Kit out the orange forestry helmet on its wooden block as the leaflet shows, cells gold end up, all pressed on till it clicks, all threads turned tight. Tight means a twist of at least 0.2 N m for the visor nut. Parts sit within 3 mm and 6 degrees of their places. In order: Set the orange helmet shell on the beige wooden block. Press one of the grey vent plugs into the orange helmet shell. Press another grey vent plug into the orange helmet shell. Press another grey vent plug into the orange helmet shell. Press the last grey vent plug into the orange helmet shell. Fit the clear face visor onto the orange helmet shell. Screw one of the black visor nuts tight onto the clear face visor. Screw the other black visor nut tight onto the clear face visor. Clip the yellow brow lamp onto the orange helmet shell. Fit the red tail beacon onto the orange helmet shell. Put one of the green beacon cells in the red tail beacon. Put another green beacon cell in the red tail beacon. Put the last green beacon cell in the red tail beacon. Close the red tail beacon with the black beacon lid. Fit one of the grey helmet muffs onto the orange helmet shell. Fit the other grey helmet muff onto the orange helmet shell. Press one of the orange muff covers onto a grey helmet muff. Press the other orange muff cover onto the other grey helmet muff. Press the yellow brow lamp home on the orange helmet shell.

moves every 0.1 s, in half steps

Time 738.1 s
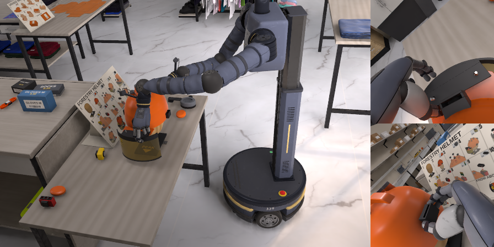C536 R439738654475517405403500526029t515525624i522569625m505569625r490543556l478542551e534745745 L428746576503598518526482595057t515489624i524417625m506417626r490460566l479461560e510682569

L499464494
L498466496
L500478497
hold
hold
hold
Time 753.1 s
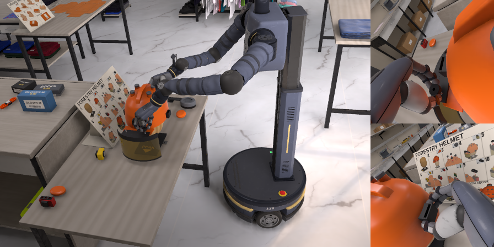C536 R439738654476543413404500526029t516524624i525569625m507569625r490542556l478542551e524738750 L432741580491600497594509534017t515470624i524438626m506437625r490457556l478458551e529676552

L503506500
L502512501
L502514501t504479493i497512495
L500514500
L500508500
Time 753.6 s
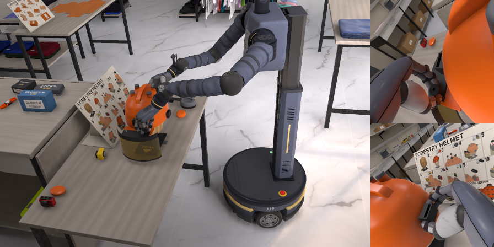C536 R439738654476543413404500526029t516525624i525569625m507569625r490542556l478542551e524738750 L432744580491600497594510534018t516470624i524437625m506438625r490457556l478458551e529677552

hold
hold
L500498500500508500500
L500498500499520502500
L503500500500542500500
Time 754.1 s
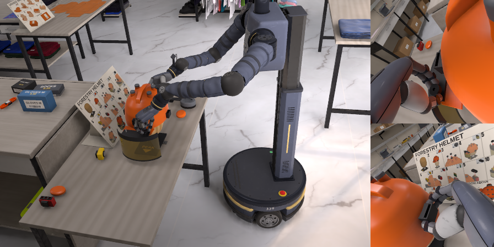C536 R439738654476542413404500526029t515525624i525569625m507569625r490542556l478542551e524738750 L432744580491600497597510523018t517470624i523437625m506438625r490457556l478458551e530677552

Re502500501 L503500500501562498500t501484495i499510497m500507497e520484488
L500498500502552501500t500495499i500504499m500502499
L498498499500530503500t500501500i500499500m500499500
Lt500502500i499498500m500498500
Lt500503500i499497500m500497500
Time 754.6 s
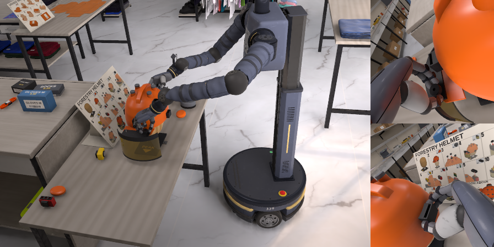C536 R439738654476542413404500526029t515525624i525569625m507569625r490542556l478542551e525738750 L432744580490600501599510491022t517472624i523435626m506436626r490457556l478458551e532675550

Lt499504500i500496500m500496500
Lt499504500m500495500r500502504l500502504
Lt498502500r500501504l500501503
Li500499500r500502507l501502506
L502500501500498500500i500499500r500501504l500500503
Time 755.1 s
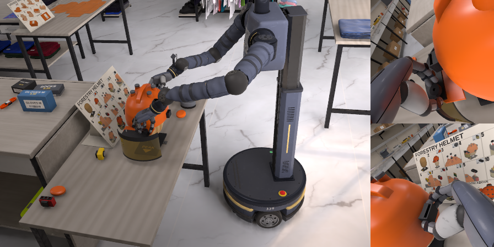C536 R439738654476542413403500526029t515525624i525569625m507569625r490542556l478542551e525738750 L432744580490600501599510492030t515476624i524431626m506431626r490459560l478460554e533675550

L502500501502490501500r500500503l500500503
L503500500505472504500r500500502l500500502
Re500500500 L503500500508448506500r500500502e504526498
L503500500511432509500r500500502
L501500498514422511500r500500502l501500501
